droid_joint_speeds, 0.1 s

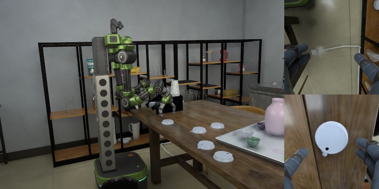R joints 56 -7 129 35 -98 131, 320 -467 836, 0 0 -100, -100 -9 0, 93, tips 0 -56 146, 12 55 147, -12 54 147. L joints 16 -1 113 -36 -91 -123, 444 389 784, 0 0 -100, 17 98 0, 88, tips 0 53 146, 12 -52 147, -12 -52 147. Torso joints 549. Base. Camera -363 -1942 1276, 31 94 -17, 95 -32 -5

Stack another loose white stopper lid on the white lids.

[0.00, -0.14, -0.30, -0.02, 0.37, -0.25, 0.23, 0.000, 0.000, 0.000, 0.000, 0.000, 0.000, 0.000, 0.000, 0.000, 0.00, 0.00, 0.00, 0.00, 0.00, 0.00, 0.30, 0.000, 0.000, 0.000, 0.000, 0.000, 0.000, 0.000, 0.000, 0.000, 0.000, 0.000, 0.000, 0.00]
